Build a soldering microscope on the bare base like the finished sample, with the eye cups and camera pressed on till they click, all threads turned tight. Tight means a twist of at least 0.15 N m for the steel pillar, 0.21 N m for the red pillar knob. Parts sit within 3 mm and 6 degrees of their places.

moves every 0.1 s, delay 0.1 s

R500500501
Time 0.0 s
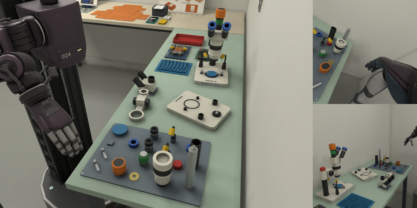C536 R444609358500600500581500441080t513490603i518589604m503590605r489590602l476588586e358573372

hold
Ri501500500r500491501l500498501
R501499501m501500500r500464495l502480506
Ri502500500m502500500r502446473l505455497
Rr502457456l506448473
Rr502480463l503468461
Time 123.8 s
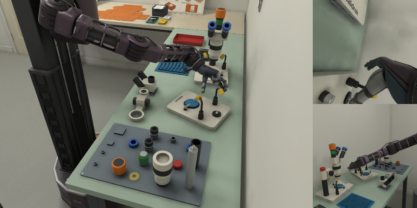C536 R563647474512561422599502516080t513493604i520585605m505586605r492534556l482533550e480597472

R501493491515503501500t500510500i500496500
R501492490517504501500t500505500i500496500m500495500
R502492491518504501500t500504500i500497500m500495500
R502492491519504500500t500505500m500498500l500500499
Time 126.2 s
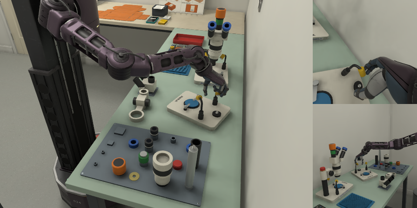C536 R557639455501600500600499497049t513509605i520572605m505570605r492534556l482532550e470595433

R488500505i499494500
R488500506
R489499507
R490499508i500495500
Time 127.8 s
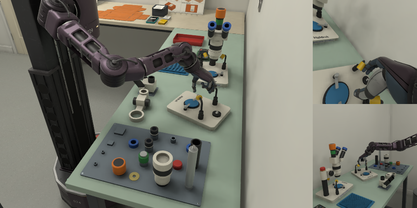C536 R548639461501600500600499497047t513509605i520568605m505570605r492534556l482532550e465599429

hold
Ri500502500
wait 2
R500499500t500503500i500498500m500498500
R500496498t501512499i500494500m500494499r500500498l500501499
R500490496t501522496i499489499m500490498l501500498
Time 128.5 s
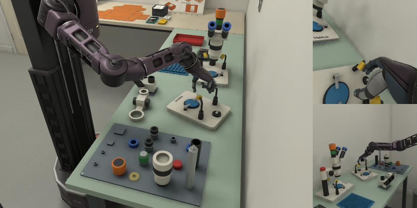C536 R548639461501600500600499497047t513509605i520569605m505569605r492534556l482532550e465599429

R498484494t502526494i499486498m500487497r500500497l501500498
R495479486t499492501i500503500m500503501r500500501l500500501
R491478476500501500500
R488480464
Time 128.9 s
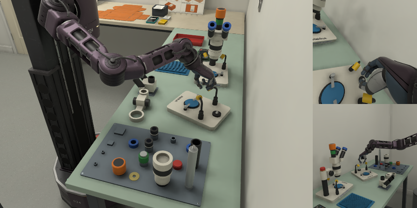C536 R547633458501600500600499497015t514530602i519557604m505559603r492534553l482533548e464596426

R486484454500501501500
R486486449500502501500e478487474
R487487448500503500500e479486476
R488488447500504500500
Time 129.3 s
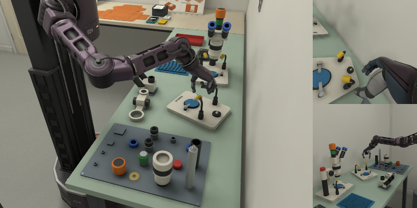C536 R542626439500600500600500495042t512512605i520566605m505567605r492534555l482533550e457591416

R489488447500505500500
R490488447499507500500
R490488447499508500500
R489489447500509500500
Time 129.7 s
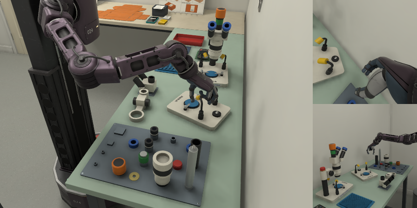C536 R538621416500600500599500488042t512512605i520566605m505567605r492534555l482533550e449587408

R488490447500510500500
R487490447499512500500
R486490448499513500500
R485491449499514500500
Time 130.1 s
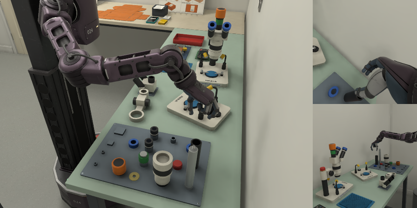C536 R533617393500600500596500473042t512512605i520566605m505567605r492534555l482533550e445583405

R485492451499514500500
R486494457500513500500
R487496464500511500500
R491498476499508500500
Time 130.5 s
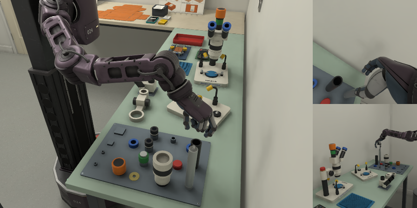C536 R527614371500600500589500455042t512512605i520566605m505567605r492534555l482533550e444580404

R494499487499505500500
R497499495
hold
hold
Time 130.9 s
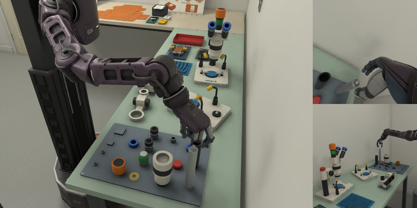C536 R525613364500600500585500447042t512512605i520566605m505567605r492534555l482533550e444578404

hold
hold
hold
R500499502
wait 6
R499502501
R499506501
R498511501e498502499
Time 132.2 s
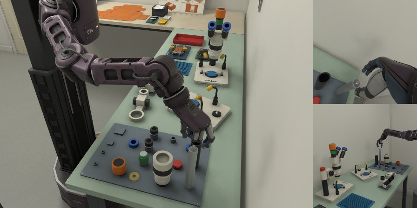C536 R525614364500600500585500447042t512512605i520566605m505567605r492534555l482533550e445579404

R498515501
R499517500
R500517501
R500512502
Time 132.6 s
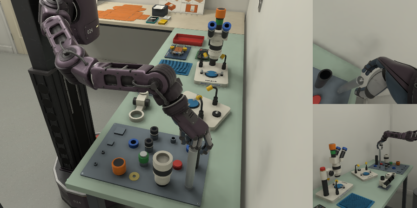C536 R525620363500600500585500447042t512512605i520566605m505567605r492534555l482533550e444581404

R499507502
R499503501
hold
hold
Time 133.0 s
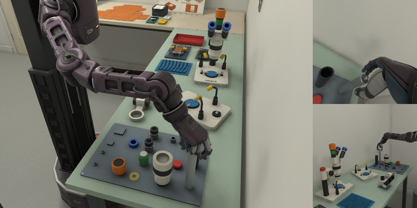C536 R525624363500600500585500447042t512512605i520566605m505567605r492534555l482533550e444582404

hold
Rt500507500i500495500m500495500
hold
Ri500495500m500495500
Rt500505500i500495500m500495500
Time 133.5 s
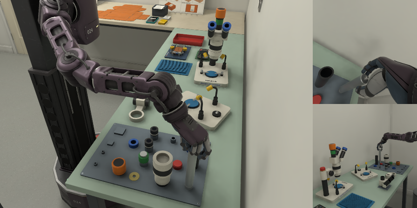C536 R525624363500600500585500447032t512517605i520562605m505563605r492534555l482533550e444582404

Rt500505500i500495500m500495500
Rt500505500i500495500m500495500
Rt500505500i500495500m500495500
Rt500500499i500495500m500495500
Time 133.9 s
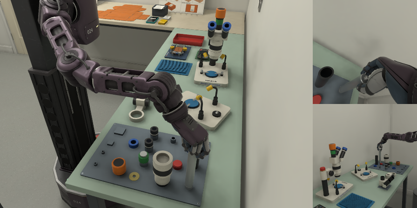C536 R525624363500600500585500447022t512522605i520556605m505557605r492534555l482533550e444582404

Ri501500500m500495500
Rt501508498i500497499m500497499
Rt502521494i499493498m500494497r500500498l500500498
Rt503529490i498488496m500490495l501500498
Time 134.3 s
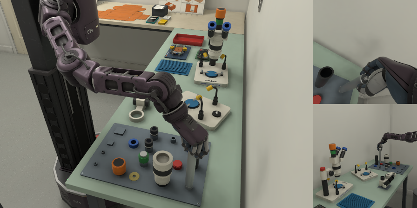C536 R525624363500600500585500447019t513522604i520555605m505554606r492534555l482533550e444582404

Rt502522493i498490497m500491496r500500497
Ri498489497l501500498
Rt502521492i498488496m499490495r500500498
Rt502522492r500500498l500500498
Rm500489495r500500498l500500498
R500497502t502523491i498488496r500500498
R501493503t502524491r500500498l500500498
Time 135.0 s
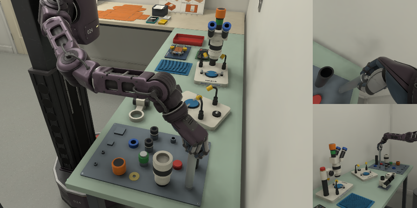C536 R525624363500600500585500447017t513525604i520554605m504554605r492534551l482533546e444582404

R506486506500498500500t502525490r500501498
R515479511499495500500t503527489i498486495m499487494l500501499
R525476520499493499500t503529488i498485495l500501499
R534475529500490499500t503528488r499501499
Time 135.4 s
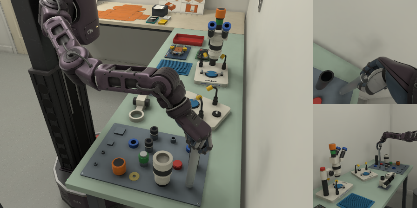C536 R528620365499600500587500450017t512525604i520554605m505555605r492534548l482533544e447580405

R536479536500488500500l500501499
R533483542499487500500
R525488548499486500500
R517491552500485500500
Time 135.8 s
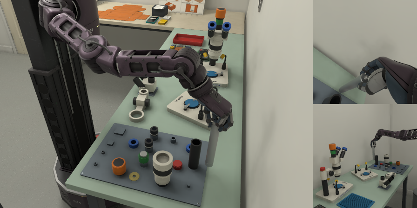C536 R543613379500600499594500465016t512525604i521554605m505554605r491535548l482535543e459576413

R512493556501485500500e502504503
R510494557500484500500
R509494556500483500500
R510495556501482500500
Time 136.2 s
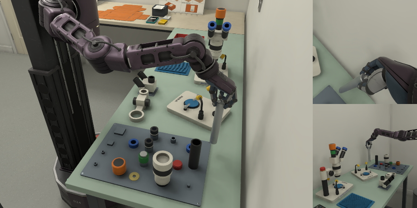C536 R549611402500600499599500487016t512525604i521554605m505554605r491535548l482535543e461578415

R512495554501481500500
R513496552500481500500
R514497550500481499500t505527488i496485494r500501499
R514499547500482499500
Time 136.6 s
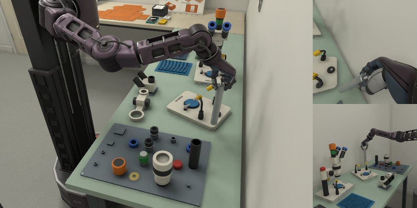C536 R554610425499600499599501515016t512525604i521554605m505554605r491535548l482535543e467579421

R513501543500482500500
R512505538500484500500
R510507529500487500500
R506507518500491500500
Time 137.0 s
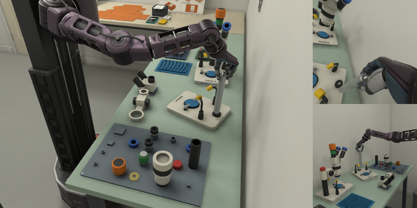C536 R560611443500600499592500540017t513525604i519555605m504554605r491536547l482535543e474579431

R502504509
R499500504
hold
Rt502527488i498483494
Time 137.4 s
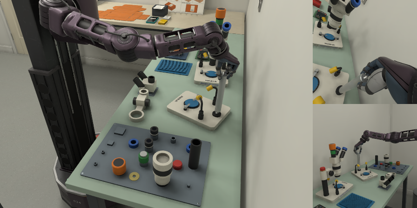C536 R562614447500600500588500547017t514525604i519555605m504554605r491536547l482535543e477579436

hold
hold
R499497501500499500500
hold
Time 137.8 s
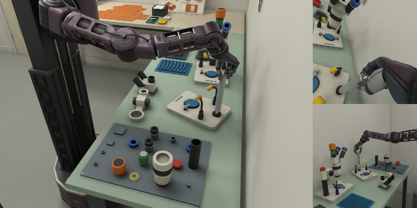C536 R562614447500600500588500547017t513525604i520555605m504554605r491536547l482535543e477579436

R499497502
hold
Rt501527489
hold
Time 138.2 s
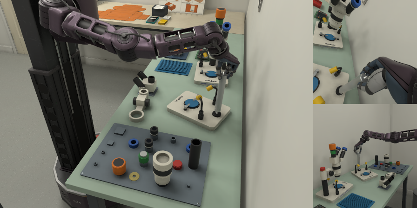C536 R562614447500600500588500548017t513525604i520555605m504554605r491536547l482535543e477578436

hold
hold
hold
hold
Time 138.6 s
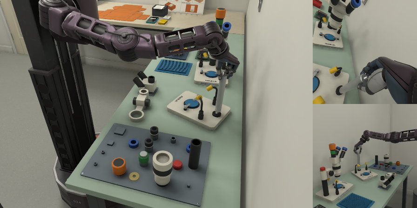C536 R562614447500600500588500548017t511525604i520554605m504554605r491536547l482535543e477578436

R499498502
R499500502
R499501502
R499502501
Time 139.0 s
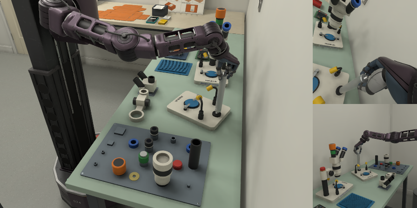C536 R562615448500600500588500548017t511525604i520554605m504554605r491536547l482535543e477579436

R498502501t505528488i498485494
R498502502
R499497501
hold
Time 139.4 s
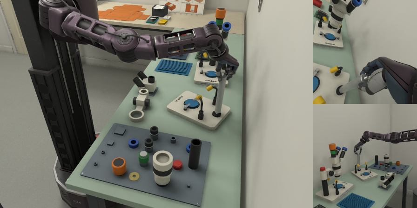C536 R562616448500600500588500548016t511525604i520554605m504554605r491536547l482535543e477579436

hold
hold
hold
R498497502
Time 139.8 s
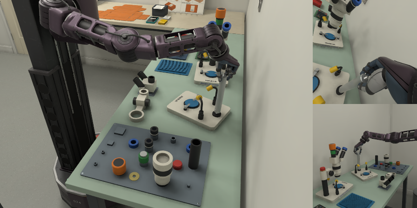C536 R562616447500600500588501548016t511525604i520554605m504554605r491536547l482535543e477579436

hold
hold
hold
hold
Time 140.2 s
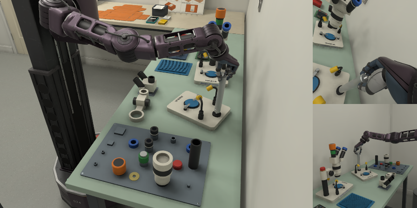C536 R562616447500600500588500548016t511525604i520554605m504554605r491536547l482535543e477579436

hold
hold
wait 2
R498497501
hold
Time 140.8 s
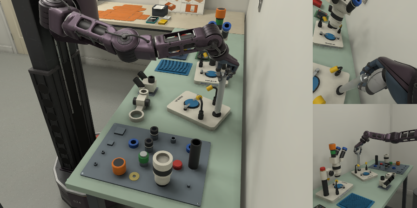C536 R562616447500600500588500548016t511525604i520554605m504554605r491536547l482535543e477579436

hold
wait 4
R499498502
hold
R499499502t506528488i497484494
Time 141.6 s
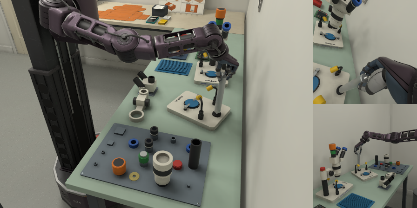C536 R562616447500600500588500548016t511525604i520554605m504554605r491536547l482535543e477579436

R499500502
R499500502
R498497502
hold
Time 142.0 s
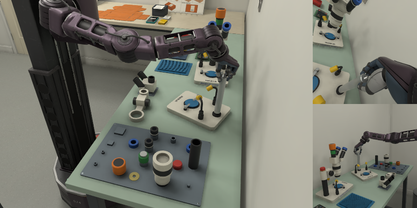C536 R562616447500600500588500548017t512525605i520554605m504554605r491536547l482535543e477580436

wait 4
R498499503t504524491i498486495m500489495
Rt502510497i499494498m500495498
Rt500499500i500501500m500501500
Rt500497500i500503500m500503500
Rt500496500i500505500m500504500
Rt501491500i500509500m500509500r500499503l500500502
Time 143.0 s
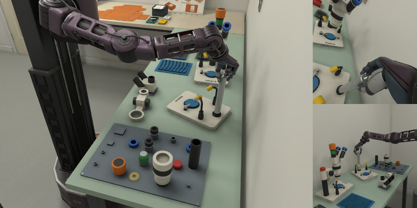C536 R562616447500600500588500548021t512523605i520556605m504556605r491536547l482535543e477580436

Ri500506500m501507500l500499503
Rt501496500m501503500r500498506l500498505
hold
R499499501r500500503l500500502
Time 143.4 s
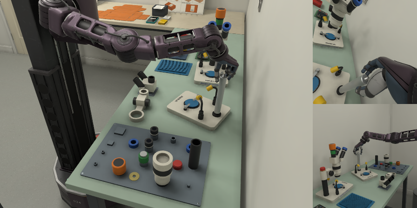C536 R562616448500600500588500548036t512515605i520563605m505564605r491535550l482534546e477580436

R499498501r500500502l501500501
R499494501r500500502l501500501
R499490501l501500502
R499486501
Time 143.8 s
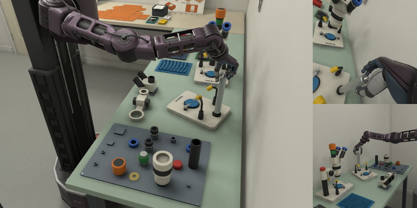C536 R562615448500600500588500548035t513515605i520563605m505563605r492534554l482533548e477579436

R499484502r500500501l500500501
R499485502
R499489501
R499494501
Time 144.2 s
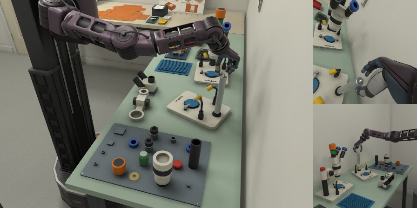C536 R562610448500600500588500548035t513515605i520563605m505563605r492534555l482533550e477577436

hold
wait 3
Ri499500500
Rt500496501i499506502m500494497
Rt500487501i497515501m499482486
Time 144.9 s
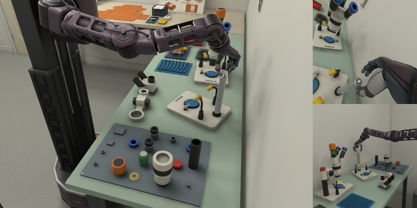C536 R562608448500600500588500548035t513515605i520563605m505563605r492534556l482533550e477576436

Rt500479499i496521499m499475468
Rt500479498i495519497m500482467
Ri495512497m501491476
Rm501498487
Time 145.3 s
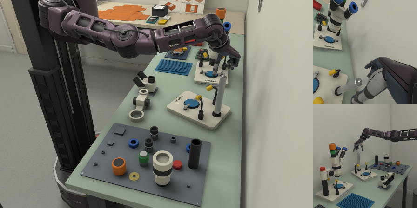C536 R562608448500600500588500548056t513494604i515586605m504538572r492534556l482533550e477576436

Rt500498499
Rm500500496
Rt500507501i500493502
R500501501t500516501i500483502
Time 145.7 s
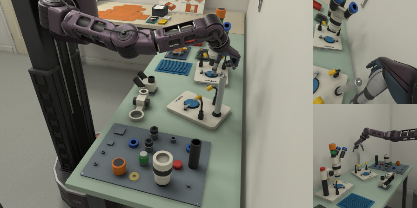C536 R562608448500600500588500548060t513490603i513589604m505536563r492534556l482533550e477576436

R500504502t500516501
R500508502t500513500i500489500
R500511502t500513500i500490500
R500513502t500507500i500489500
